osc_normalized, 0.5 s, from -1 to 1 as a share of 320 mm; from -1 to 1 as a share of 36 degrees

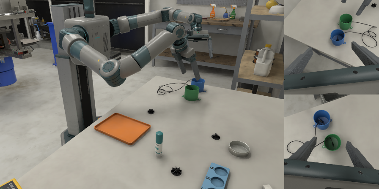R 754 -136 140, 27 37 -89, 81 -58 1, 96. L 756 106 172, 31 -59 -75, -89 -46 0, 128. Base. Camera 950 -1227 544, -36 83 -44, 92 40 0

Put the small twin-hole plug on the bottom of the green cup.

[-0.034, -0.013, 0.080, 0.244, -0.176, 0.002, -1.00, 0.000, -0.001, 0.000, 0.000, 0.000, 0.000, -1.00, 0.000, 0.000, 0.000]
